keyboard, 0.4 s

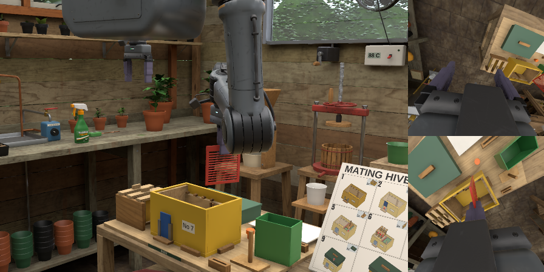R 59 251 1255, -2 100 3, 41 4 -91, 3. L -241 74 1670, 0 100 0, 78 0 -62, 94. Base. Camera 1338, 0 17 99, 100 -1 0

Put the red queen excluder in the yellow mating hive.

R> a52 f33 w5 k2 q16 x3
